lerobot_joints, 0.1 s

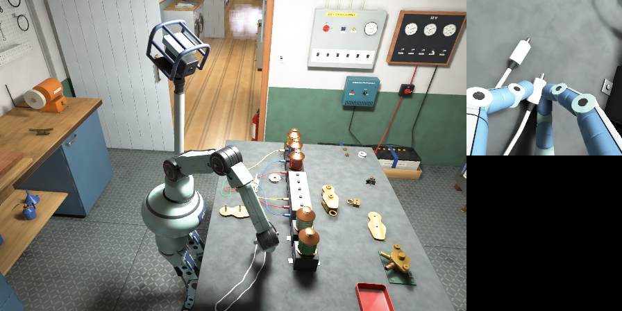R joints 40 49 88 -145 -66 117, 438 -221 26, 6 58 -81, 100 -2 6, 6, tips 0 -22 145, 7 1 148, -3 2 146. Torso joints 309. Base. Camera 351 -1206 1196, -7 82 -57, 100 9 1
{"j1.pos": 39.9, "j2.pos": 48.6, "j3.pos": 88.2, "j4.pos": -144.6, "j5.pos": -66.1, "j6.pos": 117.2, "grip.pos": 4, "thumb_x.pos": 0.0, "thumb_y.pos": -22.3, "thumb_z.pos": 144.8, "index_x.pos": 6.9, "index_y.pos": 0.8, "index_z.pos": 147.5, "middle_x.pos": -2.7, "middle_y.pos": 2.1, "middle_z.pos": 146.0, "t1.pos": 309.1, "forward.pos": 0.0, "left.pos": 0.0, "turn_left.pos": 0.0}

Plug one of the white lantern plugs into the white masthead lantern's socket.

{"j1.pos": 40.5, "j2.pos": 44.3, "j3.pos": 94.1, "j4.pos": -139.3, "j5.pos": -61.8, "j6.pos": 120.7, "grip.pos": 12, "thumb_x.pos": 0.0, "thumb_y.pos": -9.3, "thumb_z.pos": 139.8, "index_x.pos": -17.1, "index_y.pos": -9.2, "index_z.pos": 131.5, "middle_x.pos": 16.3, "middle_y.pos": -8.9, "middle_z.pos": 132.0, "t1.pos": 309.3, "forward.pos": -0.2, "left.pos": 0.1, "turn_left.pos": 0.0}
